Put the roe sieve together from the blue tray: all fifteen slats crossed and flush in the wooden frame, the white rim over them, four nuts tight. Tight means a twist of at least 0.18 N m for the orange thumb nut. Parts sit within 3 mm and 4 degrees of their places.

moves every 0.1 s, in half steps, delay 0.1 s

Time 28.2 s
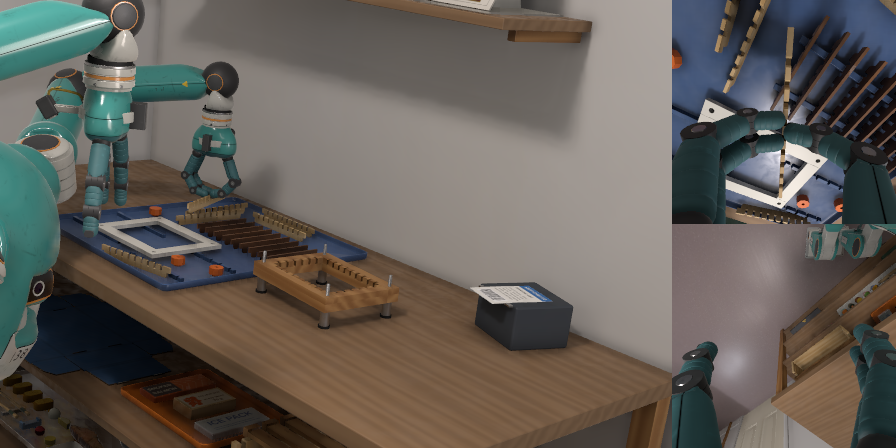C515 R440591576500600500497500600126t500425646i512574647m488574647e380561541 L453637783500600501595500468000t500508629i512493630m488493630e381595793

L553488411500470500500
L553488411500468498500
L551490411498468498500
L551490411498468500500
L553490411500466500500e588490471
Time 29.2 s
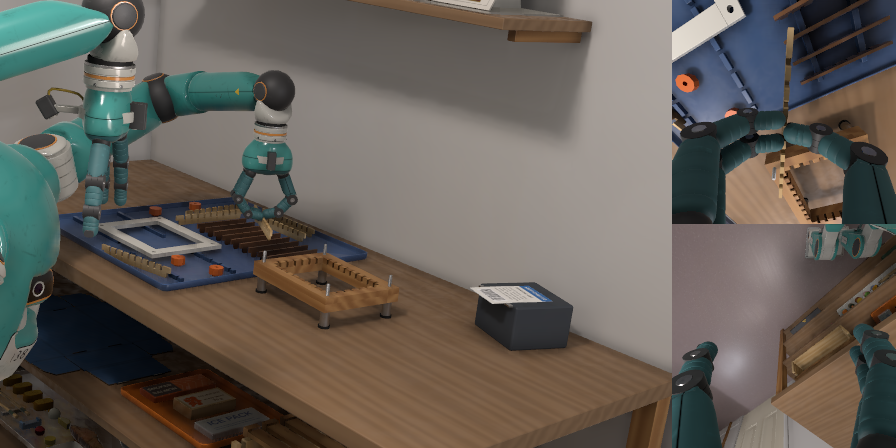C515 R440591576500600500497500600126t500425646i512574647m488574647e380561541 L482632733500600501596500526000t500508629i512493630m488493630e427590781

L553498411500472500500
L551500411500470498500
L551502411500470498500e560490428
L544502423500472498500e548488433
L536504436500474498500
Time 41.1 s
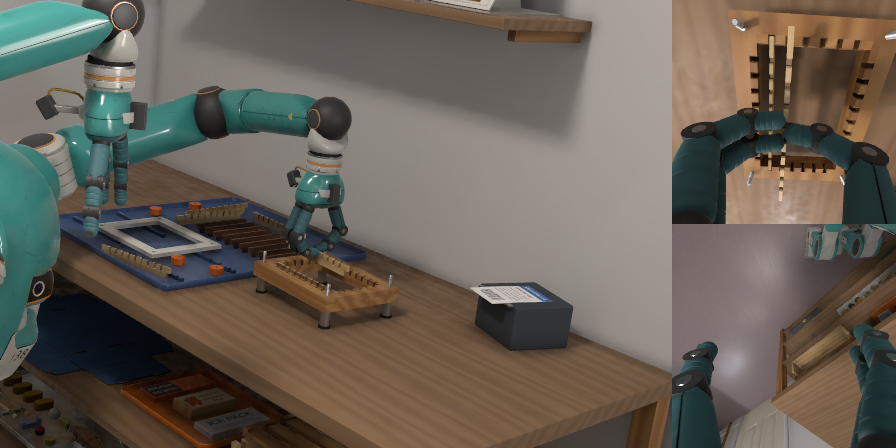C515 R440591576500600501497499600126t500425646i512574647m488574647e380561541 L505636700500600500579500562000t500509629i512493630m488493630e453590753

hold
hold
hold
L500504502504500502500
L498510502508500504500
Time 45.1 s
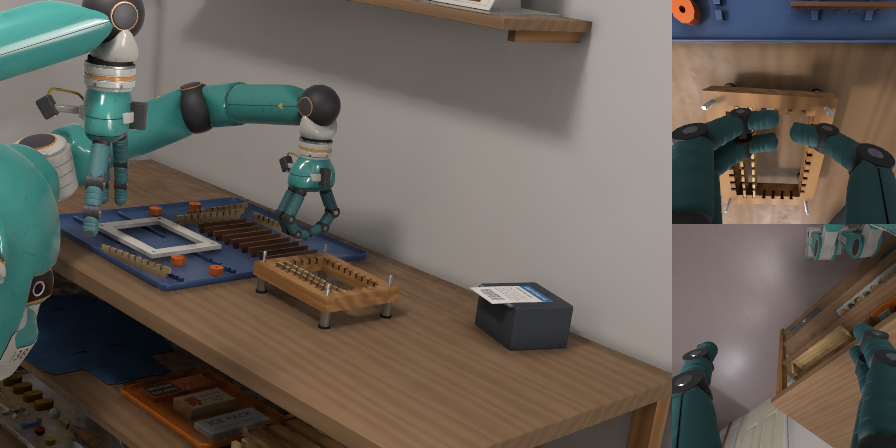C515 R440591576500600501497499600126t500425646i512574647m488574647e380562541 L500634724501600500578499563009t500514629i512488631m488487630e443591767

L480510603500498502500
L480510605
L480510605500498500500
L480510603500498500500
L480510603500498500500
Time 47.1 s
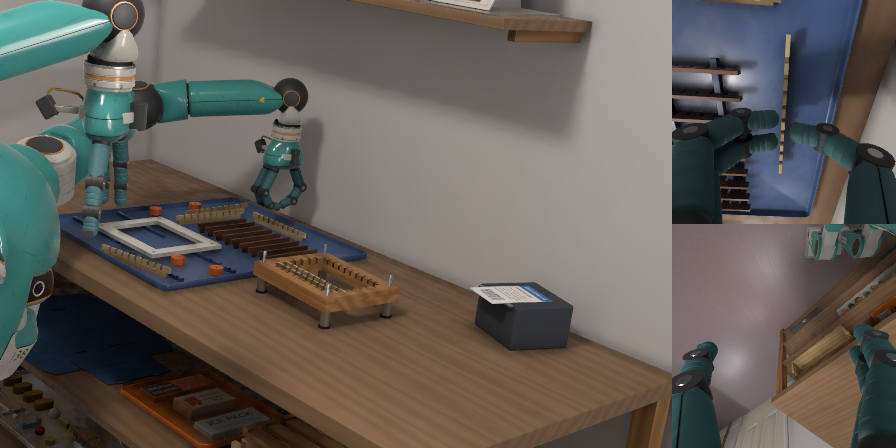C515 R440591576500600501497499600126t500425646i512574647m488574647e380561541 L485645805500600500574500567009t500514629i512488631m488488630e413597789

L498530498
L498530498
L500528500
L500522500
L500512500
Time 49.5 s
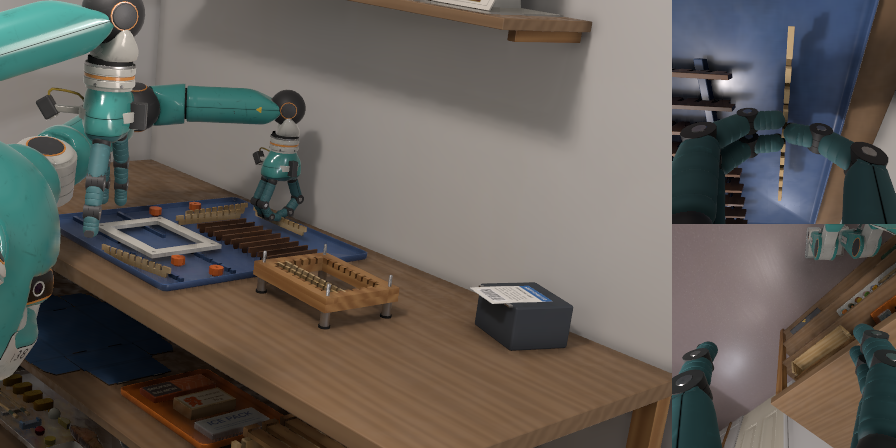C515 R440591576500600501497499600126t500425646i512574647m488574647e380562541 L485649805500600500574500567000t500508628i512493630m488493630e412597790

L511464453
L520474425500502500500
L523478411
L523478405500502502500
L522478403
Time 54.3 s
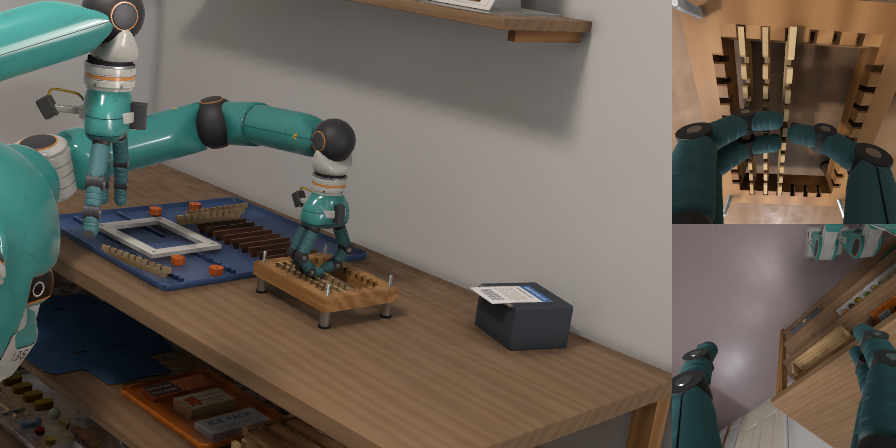C515 R440591576500600501497499600126t500425646i512574647m488574647e380562541 L508644703501600500578500562004t500512629i512491629m488490629e454594754

Li500497502
Li500496502
L500500498m500497501
hold
L500496498m500498502
L500480500i500497503
L500460500t500499500i500498502m500500501
L496446506500502500500t500499500i500499500
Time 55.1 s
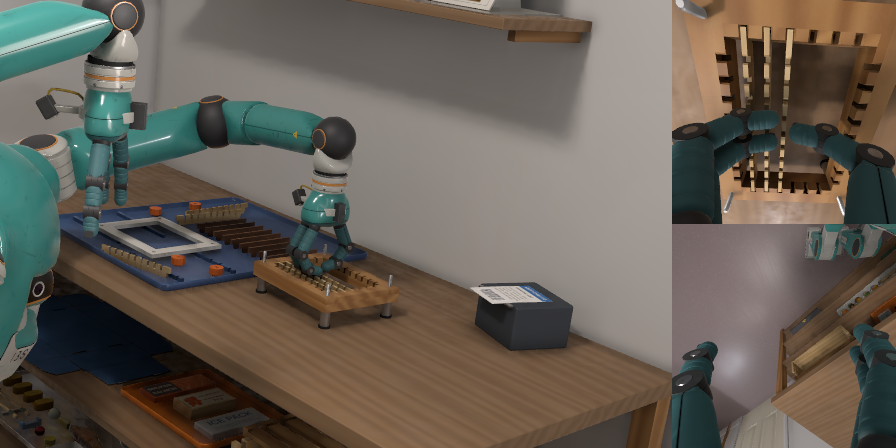C515 R440591576500600501497499600126t500425646i512574647m488574647e380562541 L508642703500600500578500562009t500513629i512487631m488487631e454593754

L493448516500504500500t500500501i500501499
L481468545500514498500
L468492574502526498500t500501500
L461506590502532498500
L457508595500532498500
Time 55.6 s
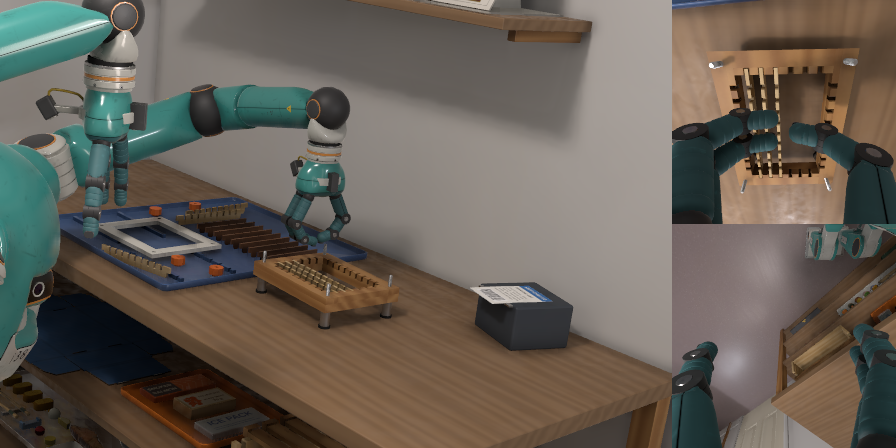C515 R440591576500600501497499600126t500425646i512574647m488574647e380562541 L504633712502600500585498553009t500513630i512487631m488487631e448590761

L456508597500530500500e432504570
L456508597502528500500e429502562
L456508597502534498500e425506558
L456508599502540498500e421508555
L458508597502540498500
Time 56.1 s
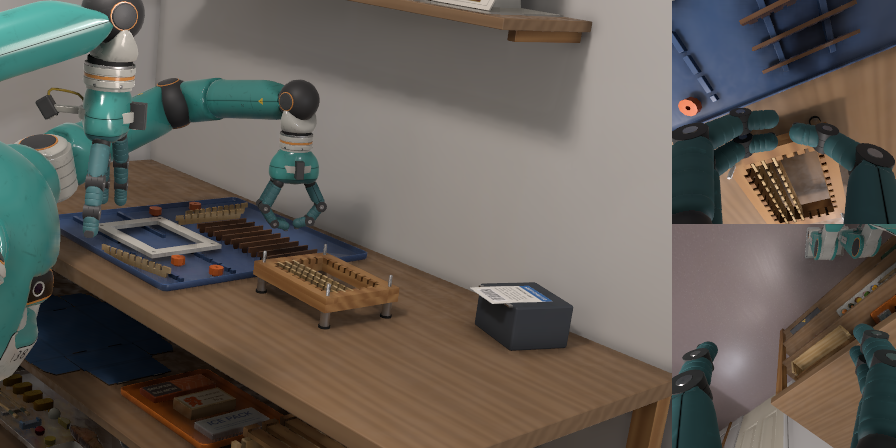C515 R440591576500600501497499600126t500425646i512574647m488574647e380562541 L492635739504600500597496525009t500513629i512487631m488487631e429592780

L458508597500536498500
L458508597500534498500
L456508597500534498500
L456508599500534498500
L458508597500534498500
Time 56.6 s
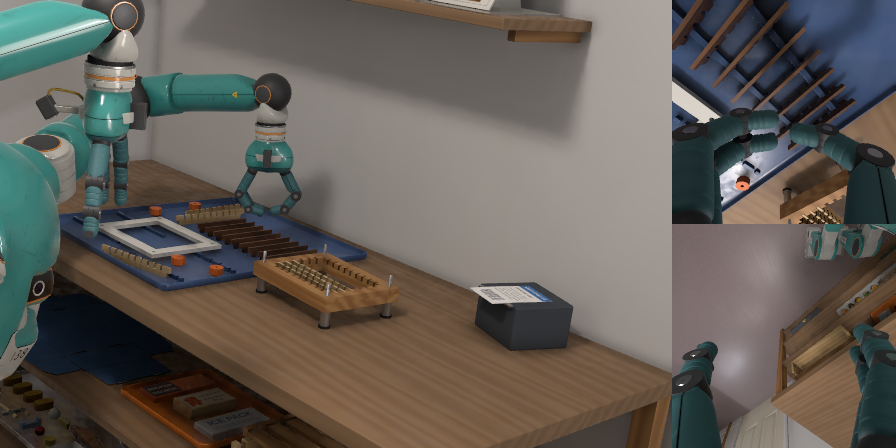C515 R440591576500600501497499600126t500425646i512574647m488574647e380561541 L480637765506600499599494491009t500513629i512487631m488487631e407594790

L458508597500534498500
L456508597500534496500
L456508597500536496500e446504505
L456508599500536498500e458506502
L458508599500534498500e468504502
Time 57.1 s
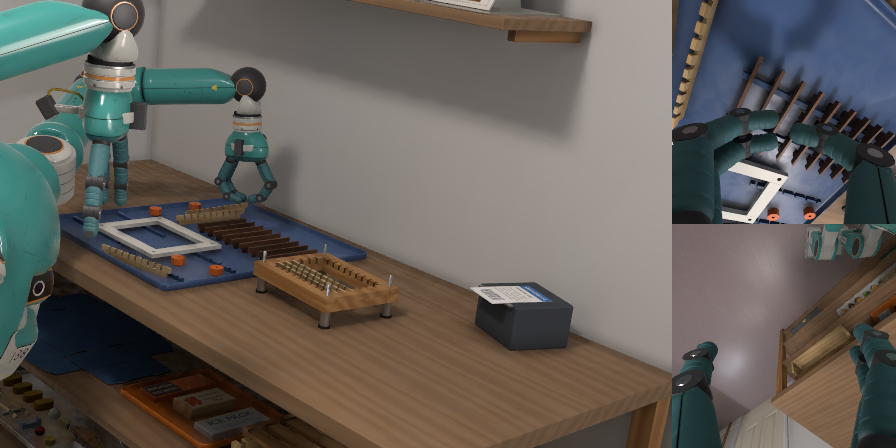C515 R440591576500600501497499600126t500425646i512574647m488574647e380561541 L468640792508600495591490460009t500513629i512487631m488487631e390594793

L456508599500534498500e476504501
L459506593500534498500
L463508582500530498500
L475514558502520498500
L484520533502512500500
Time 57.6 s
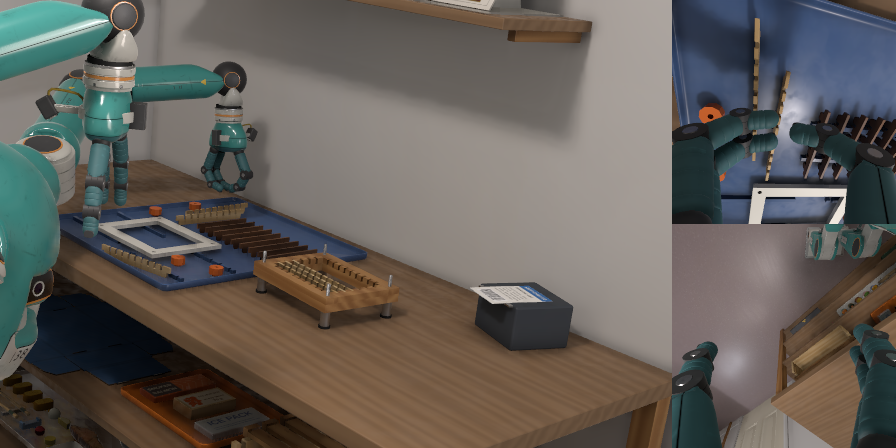C515 R440591576500600501497499600126t500425646i512574647m488574647e380562541 L457642818509599491574488434009t500513629i512487631m488487631e384595793

L493514514
L498504504500502500500
hold
hold
L500512500500498500500
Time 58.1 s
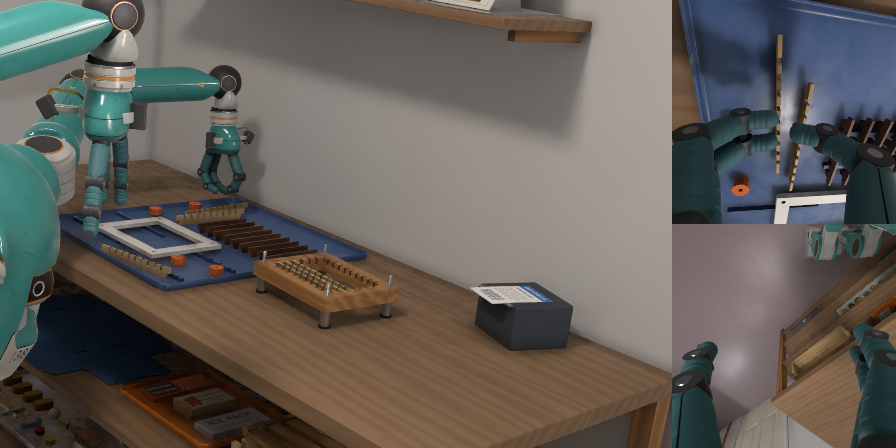C515 R440591576500600501497499600126t500425646i512574647m488574647e380561541 L455644822508599491570488430009t500513629i512487631m488487631e384595793

L498526502
L496532502500496500500
L498530502
L500524500
L500520500
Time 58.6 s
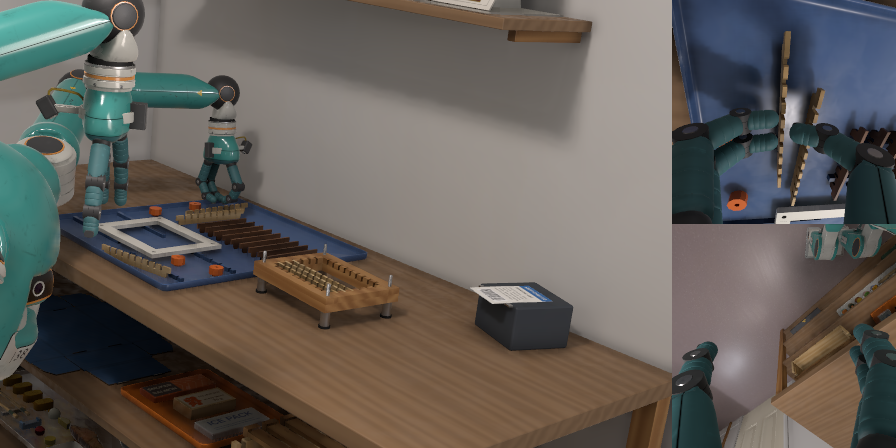C515 R440591576500600501497499600126t500425646i512574647m488574647e380561541 L454651823509599491572488432009t500513629i512487631m488487631e383595793

L498512500
L500504500
L500500500
Lt500496501i500505500m500504500
Lm500505500
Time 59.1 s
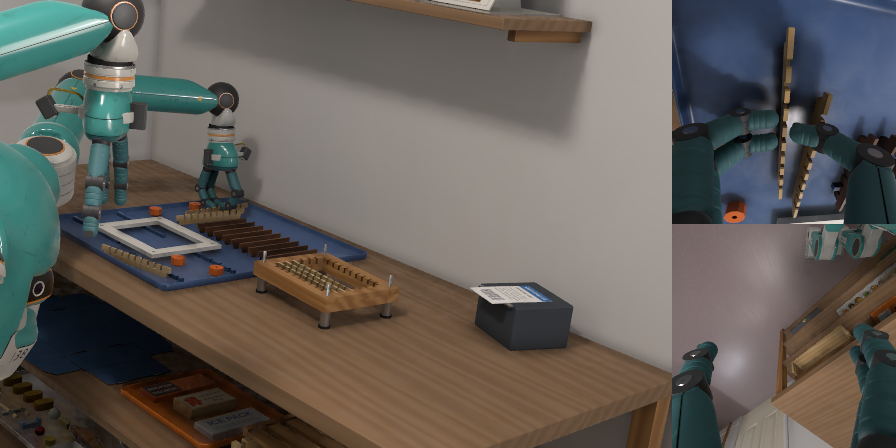C515 R440591576500600501497499600126t500425646i512574647m488574647e380561541 L454653822509599491572488432009t500513629i512488631m488487631e383595793

Lt500495500i500505500m500505500
Lt500496500i500506500m500505500
Lt500497497i500503498m500503498
Lt500490492i500509494m500508494
Lt500484486i500513489m500513490
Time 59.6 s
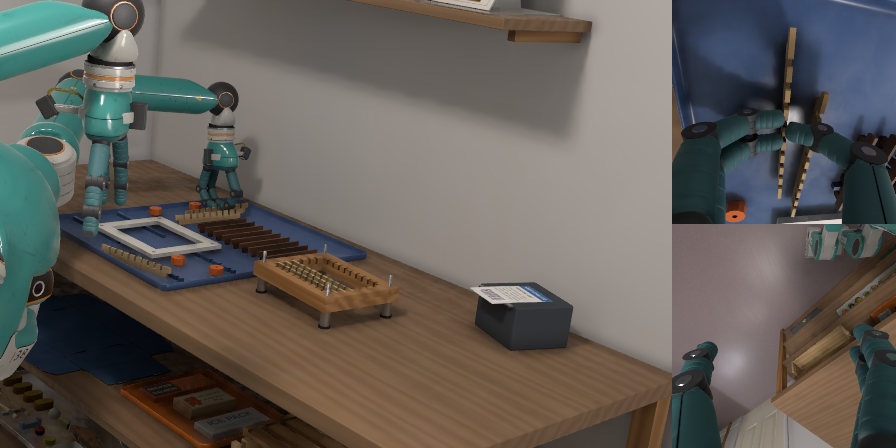C515 R440591576500600501497499600126t500425646i512574647m488574647e380561541 L454653822509599491572488432000t500510630i512493631m488492631e383595793

Lt500483486i500514489m500514490
Lt500483487i500515490m500515491
hold
hold
L500480500
L502460498
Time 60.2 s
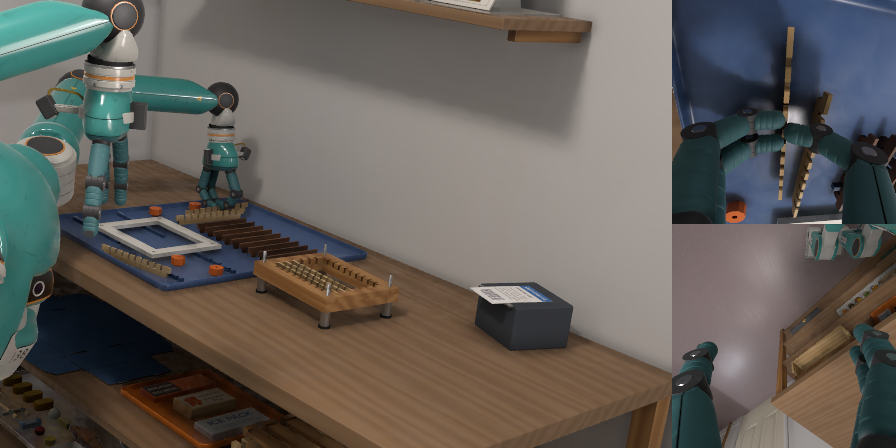C515 R440591576500600501497499600126t500425646i512574647m488574647e380561541 L454653822509599491572488432000t500508629i512493630m488493630e383595793

L506450492500498500500
L511452477500494500500
L523466453502484502500
L534480430502474502500
L541486413502468502500
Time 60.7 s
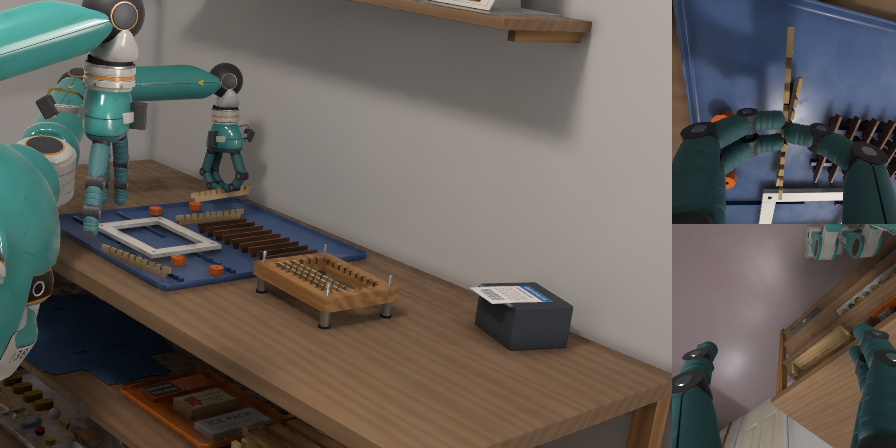C515 R440591576500600500497499600126t500425646i512574647m488574647e380561541 L457642817509599493576488436000t500508629i512493630m488493630e383594793

L545486409500468502500e526506502
L547486407500468502500
L547486405500466502500
L545488405500466504500
L545486407500468504500
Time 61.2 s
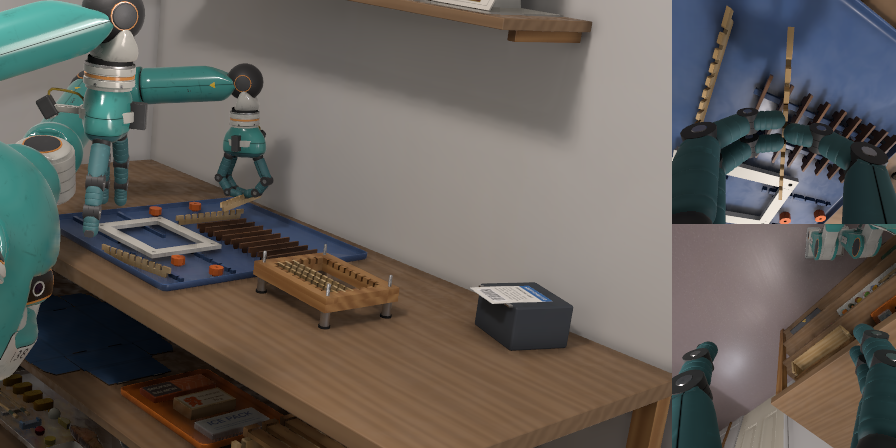C515 R440591576500600500497500600126t500425646i512574647m488574647e380561541 L469638792509600497592491462000t500508629i512493630m488493630e391594793

L545486407500468502500
L545486409498466502500
L545486407498466502500
L547486405500466502500
L547488407500464504500e580490467
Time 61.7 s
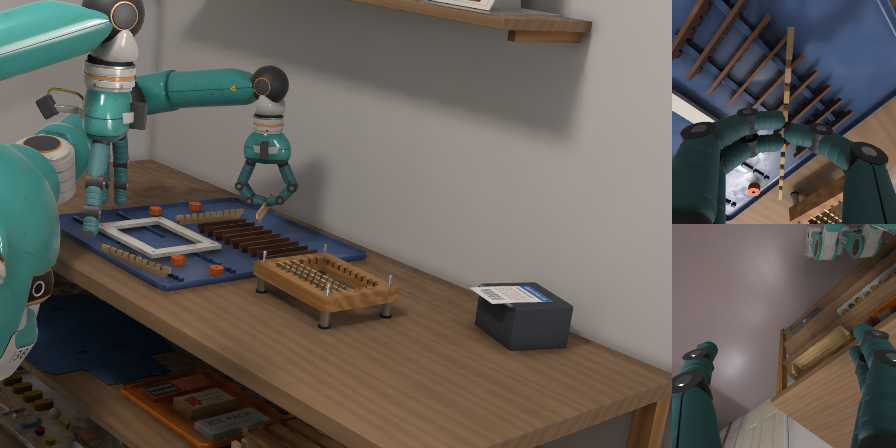C515 R440591576500600500497500600126t500425646i512574647m488574647e380561541 L481634767507600499599493492000t500508629i512493630m488493630e408594790

L547490407498462504500
L545492407498466502500
L545496407498470502500
L547498405500470502500
L547498407500470502500
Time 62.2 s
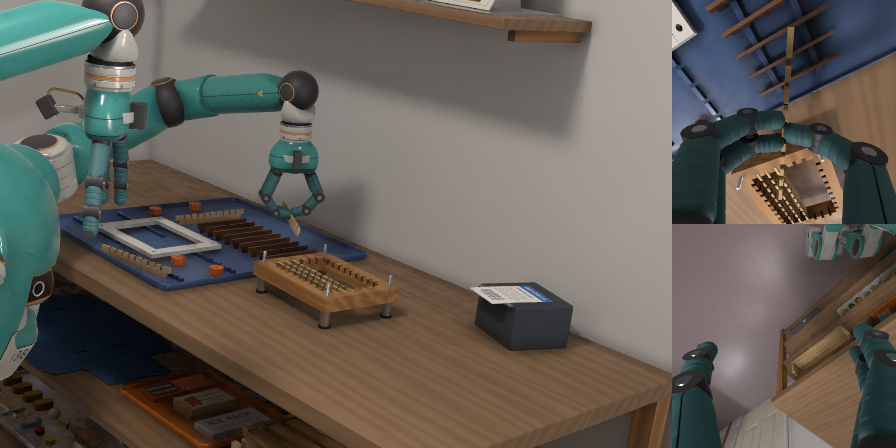C515 R440591576500600500497500600126t500425646i512574647m488574647e380561541 L494632741503600501597497524000t500508629i512493630m488493630e430592779

L547500407498468502500
L545500407498468502500e560492432
L543500409498468500500e558488427
L541502415498470500500e548494431
L532512434498476500500
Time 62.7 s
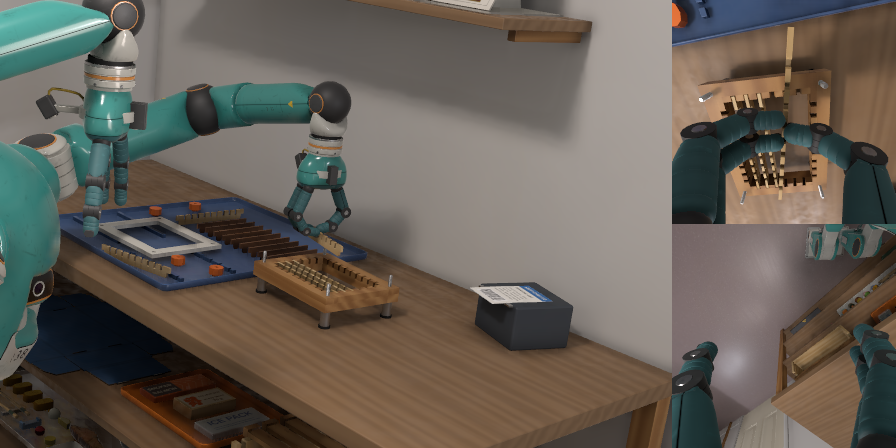C515 R440591576500600500497500600126t500425646i512574647m488574647e380561541 L506631716501600500586499551000t500508629i512493630m488493630e448590761

L522524457500484500500
L511534479
L504536494
L500524500t500483488i500516489m500515489
hold
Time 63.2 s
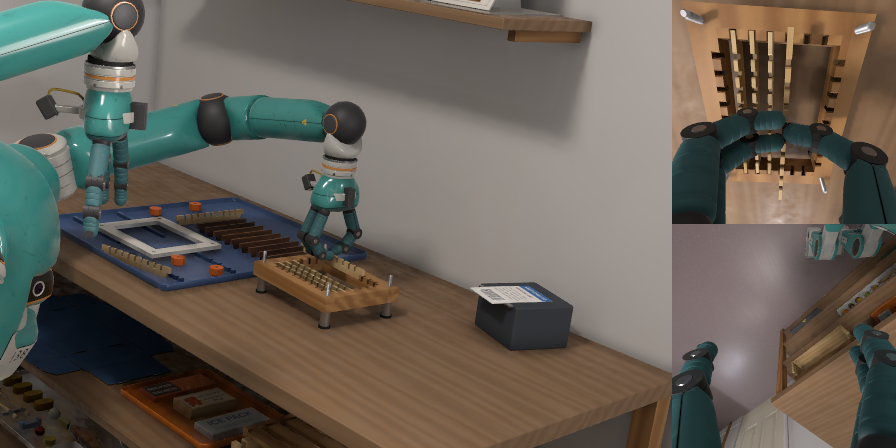C515 R440591576500600500497499600126t500425646i512574647m488574647e380561541 L511638705500600500579500562000t500508629i512493630m488493630e455593752

hold
hold
L498504502502500502500
L498508504504500504500
L498514502504500502500
L498516500
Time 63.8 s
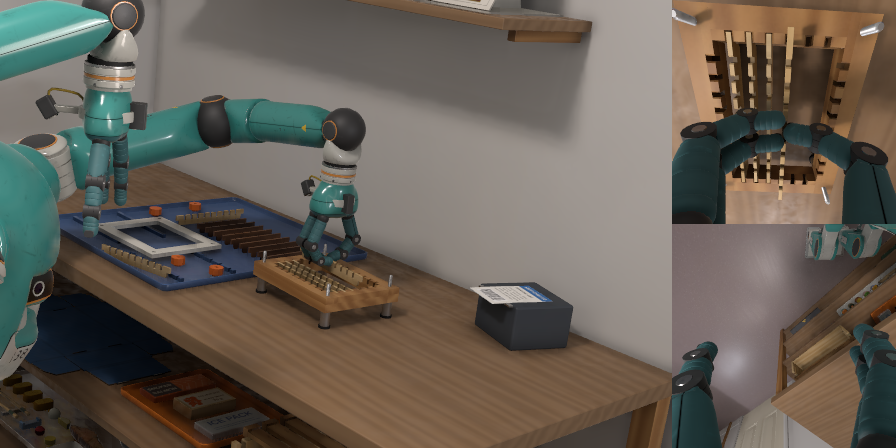C515 R440591576500600501497499600126t500425646i512574647m488574647e380561541 L511640706499600502579500562000t500508629i512493630m488493630e455593752

L500514500
L500510500
L502506498
L502504498
L502506498498500498500
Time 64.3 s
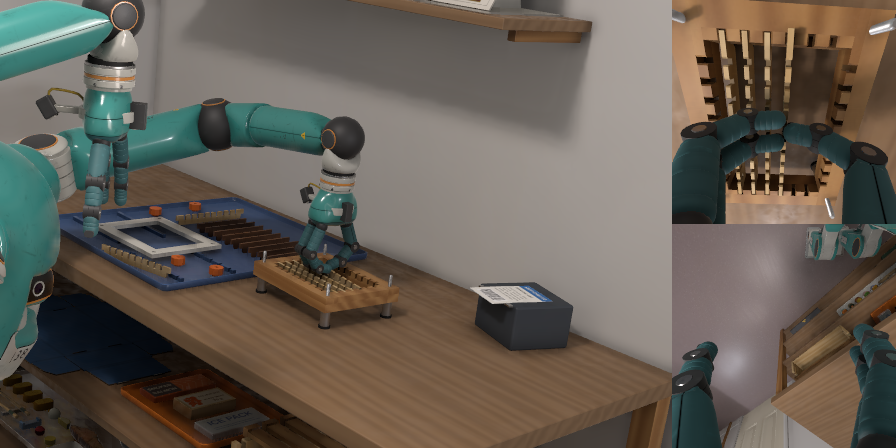C515 R440591576500600501497499600126t500425646i512574647m488574647e380561541 L511643705499600503579499562000t500509629i512493630m488493630e455595752

L500508500494500496500
hold
hold
L500504500
hold
Lt500487491i500512492m500512492
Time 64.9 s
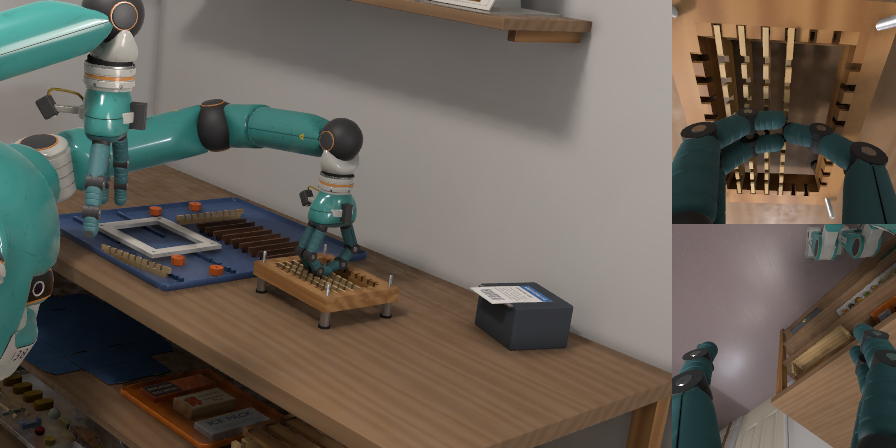C515 R440591576500600501497499600126t500425646i512574647m488574647e380561541 L511644705500600500579500562000t500509629i512493630m488493630e455595754

Lt500495498i500504498m500504498
Lt500501500i500499500m500499500
Lt500502500i500498500m500498500
Lt500504499i500496500m500496500
Lt500504500i500495501m500495501
hold
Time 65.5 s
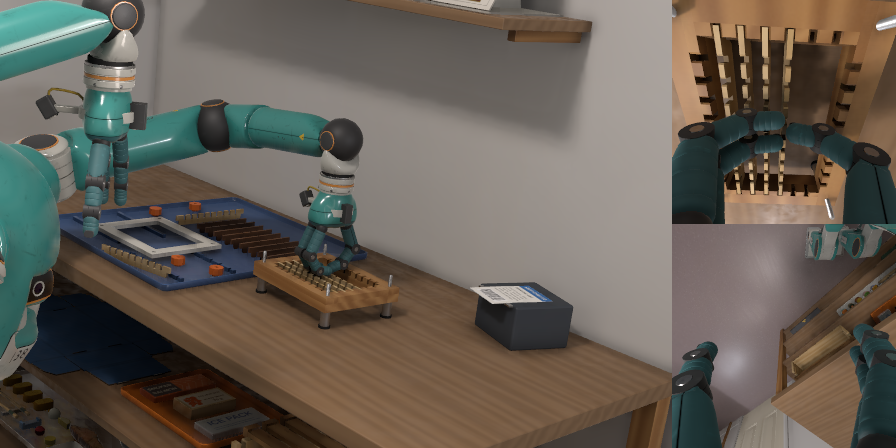C515 R440591576500600501497499600126t500425646i512574647m488574647e380561541 L511644705500600500579500562002t500511629i512492629m488492629e455596754

Li500496501m500496501
Li500496502m500496501
Li500496502m500496501
L498500498i500496502
Lm500497502
L500496498i500496502
L500480500
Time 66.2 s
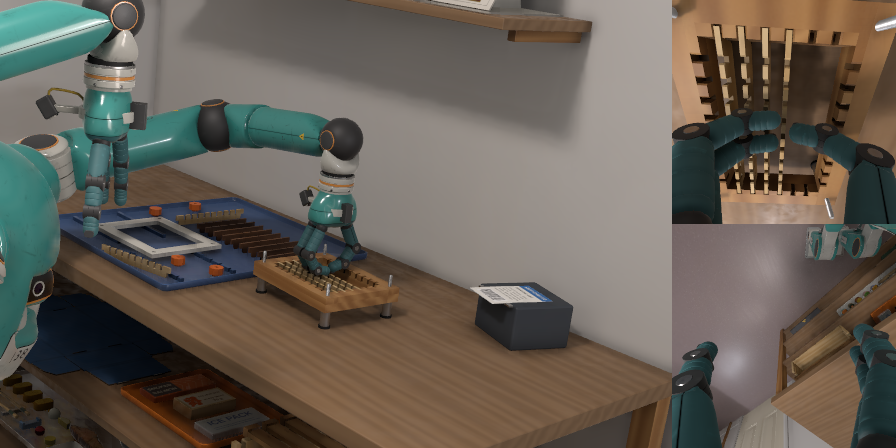C515 R440591576500600501497499600126t500425646i512574647m488574647e380561541 L511644705500600500578500562008t500513629i512489630m488488629e455595754

L500460500m500499501
L496448506i500501500m500501500
L491448517500504500500
L474468544500518500500
L460494570500532500500
